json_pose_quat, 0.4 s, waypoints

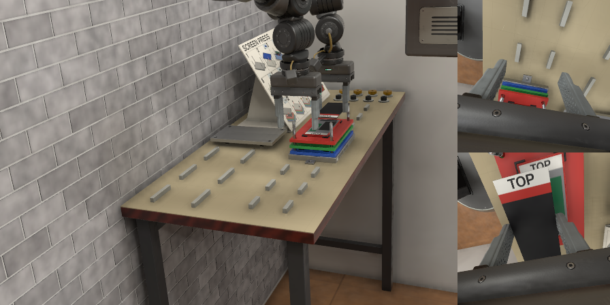R 387 -48 118, 0 0 -100, 99 11 0, 61. L 388 161 137, 0 1 -100, 99 12 0, 75. Base. Camera -207 1362 569, 52 -78 -35, -85 -53 -9
{"right": {"position": [0.387, -0.048, 0.118], "rotation": [0.002, -0.668, -0.745, -0.001], "gripper": 0.061}, "left": {"position": [0.388, 0.161, 0.137], "rotation": [0.004, -0.665, -0.747, -0.003], "gripper": 0.075}, "base": [0.000, 0.000, 0.000]}

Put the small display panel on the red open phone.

{"right": {"position": [0.386, -0.040, 0.092], "rotation": [-0.001, -0.667, -0.745, -0.001], "gripper": 0.059}, "left": {"rotation": [0.003, -0.664, -0.747, 0.001]}, "base": [0.000, 0.000, 0.001]}
